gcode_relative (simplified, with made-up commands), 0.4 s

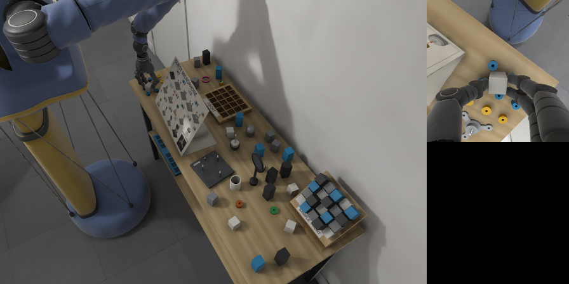R 452 146 46, 0 0 -100, -60 80 0, 31, tips 0 -28 177, 15 26 178, -15 26 178. Base. Camera 246 -1256 1296, 24 56 -79, 92 -40 0

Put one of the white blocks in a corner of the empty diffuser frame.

G91 G1 X10.9 Y7.8 Z35.5 A0.5 B-0.2 C-1.0 S15.2
M100 (thumb) 0.0 7.2 -3.2
M100 (index) 0.0 -6.9 -2.8
M100 (middle) 0.0 -6.1 -2.1
